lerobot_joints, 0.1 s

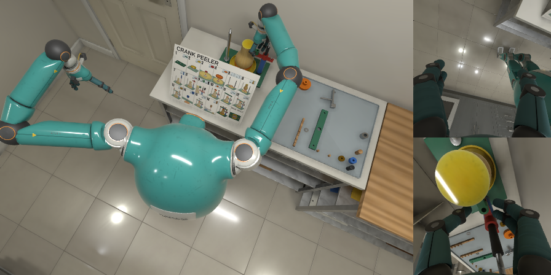R joints 105 49 -86 53 -78 90 -116, 617 -254 179, 3 -3 -100, 79 -61 4, 37, tips 0 -27 145, 12 27 147, -12 27 146. L joints 105 127 -70 127 -60 104 -63, 232 430 278, 0 0 -100, 0 -100 0, 126, tips 0 75 145, 12 -74 147, -12 -74 147. Torso joints 477. Base. Camera -172 -125 1131, 30 5 -95, 16 -99 0
{"right_j1.pos": 104.8, "right_j2.pos": 48.8, "right_j3.pos": -85.9, "right_j4.pos": 53.2, "right_j5.pos": -77.6, "right_j6.pos": 90.4, "right_j7.pos": -116.5, "right_grip.pos": 29, "right_thumb_x.pos": 0.0, "right_thumb_y.pos": -27.4, "right_thumb_z.pos": 145.1, "right_index_x.pos": 11.5, "right_index_y.pos": 26.9, "right_index_z.pos": 146.5, "right_middle_x.pos": -11.5, "right_middle_y.pos": 26.6, "right_middle_z.pos": 146.4, "left_j1.pos": 104.6, "left_j2.pos": 127.2, "left_j3.pos": -70.2, "left_j4.pos": 127.1, "left_j5.pos": -59.7, "left_j6.pos": 103.6, "left_j7.pos": -63.0, "left_grip.pos": 100, "left_thumb_x.pos": 0.0, "left_thumb_y.pos": 75.1, "left_thumb_z.pos": 145.4, "left_index_x.pos": 11.5, "left_index_y.pos": -74.0, "left_index_z.pos": 146.6, "left_middle_x.pos": -11.5, "left_middle_y.pos": -74.0, "left_middle_z.pos": 146.6, "t1.pos": 476.9, "forward.pos": 0.0, "left.pos": 0.0, "turn_left.pos": 0.0}

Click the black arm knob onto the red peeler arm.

{"right_j1.pos": 106.8, "right_j2.pos": 48.8, "right_j3.pos": -85.2, "right_j4.pos": 51.8, "right_j5.pos": -76.9, "right_j6.pos": 93.0, "right_j7.pos": -117.2, "right_grip.pos": 29, "right_thumb_x.pos": 0.0, "right_thumb_y.pos": -28.0, "right_thumb_z.pos": 145.2, "right_index_x.pos": 11.5, "right_index_y.pos": 27.1, "right_index_z.pos": 146.3, "right_middle_x.pos": -11.5, "right_middle_y.pos": 26.7, "right_middle_z.pos": 146.3, "left_j1.pos": 104.5, "left_j2.pos": 127.2, "left_j3.pos": -70.3, "left_j4.pos": 127.1, "left_j5.pos": -59.8, "left_j6.pos": 103.6, "left_j7.pos": -63.0, "left_grip.pos": 100, "left_thumb_x.pos": 0.0, "left_thumb_y.pos": 75.1, "left_thumb_z.pos": 145.4, "left_index_x.pos": 11.5, "left_index_y.pos": -74.0, "left_index_z.pos": 146.6, "left_middle_x.pos": -11.5, "left_middle_y.pos": -74.0, "left_middle_z.pos": 146.6, "t1.pos": 477.0, "forward.pos": 0.0, "left.pos": 0.0, "turn_left.pos": 0.0}
